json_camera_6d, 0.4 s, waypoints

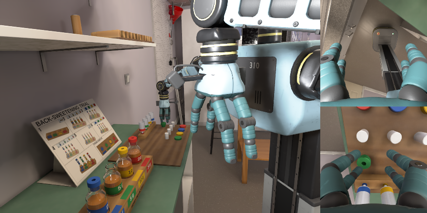R 35 83 1350, 7 97 23, -19 24 -95, 46, tips 19 -31 131, 19 31 131, -19 31 131, -19 -31 131. L 106 56 378, 6 97 25, -26 -22 94, 112, tips 19 66 131, 19 -66 131, -19 -66 131, -19 66 131. Base. Camera 485, -6 -97 -25
{"right": {"position": [0.035, 0.083, 1.350], "rotation": [0.980, -0.022, -0.199, -0.189, 0.238, -0.953], "gripper": 0.046, "thumb": [0.019, -0.031, 0.131], "index": [0.019, 0.031, 0.131], "middle": [-0.019, 0.031, 0.131], "ring": [-0.019, -0.031, 0.131]}, "left": {"position": [0.106, 0.056, 0.378], "rotation": [-0.963, 0.125, -0.240, -0.263, -0.222, 0.939], "gripper": 0.112, "thumb": [0.019, 0.066, 0.131], "index": [0.019, -0.066, 0.131], "middle": [-0.019, -0.066, 0.131], "ring": [-0.019, 0.066, 0.131]}, "base": [0.000, 0.000, 0.000]}

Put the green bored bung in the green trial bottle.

{"right": {"position": [0.039, 0.082, 1.376], "rotation": [0.980, -0.016, -0.198, -0.187, 0.252, -0.949], "gripper": 0.046, "thumb": [0.019, -0.032, 0.130], "index": [0.019, 0.031, 0.131], "middle": [-0.019, 0.032, 0.131], "ring": [-0.019, -0.031, 0.131]}, "left": {"position": [0.107, 0.056, 0.378], "rotation": [-0.963, 0.125, -0.240, -0.263, -0.222, 0.939], "gripper": 0.112, "thumb": [0.019, 0.066, 0.131], "index": [0.019, -0.066, 0.131], "middle": [-0.019, -0.066, 0.131], "ring": [-0.019, 0.066, 0.131]}, "base": [0.000, 0.000, 0.001]}
